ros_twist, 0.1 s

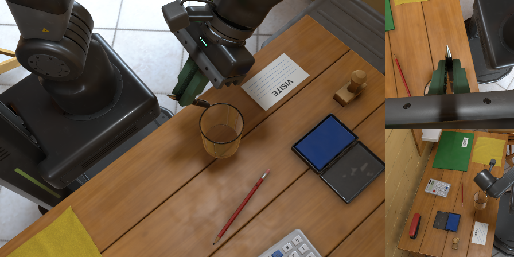R 149 -274 954, -54 8 -84, 12 99 2, 8. Camera 2 -521 1468, 21 35 -91, 77 -64 -6

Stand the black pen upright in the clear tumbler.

twist: {linear: {x: 0.048, y: -0.043, z: 0.029}, angular: {x: 0.04, y: 0.68, z: -0.07}}
gripper: {position: 0.000}
